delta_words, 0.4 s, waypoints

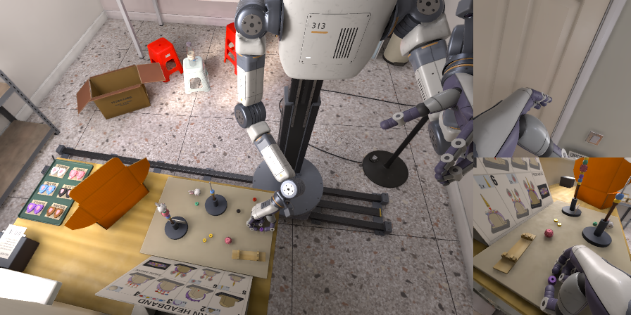R 44 1027 327, -3 88 -47, -100 0 7, 11, tips 18 28 106, 18 66 108, 6 43 74, -10 40 65, -21 39 59. L 258 355 245, -81 46 -37, -28 25 93, 96, tips 15 12 123, 21 -106 124, 4 -106 125, -13 -107 122, -28 -104 102. Base. Camera 1032, -4 84 54, 100 5 0

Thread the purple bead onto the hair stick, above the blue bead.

R down 2 close 7t500505500i501495500m500500500r500500500l500500500 L right 0m500500500 B500500500
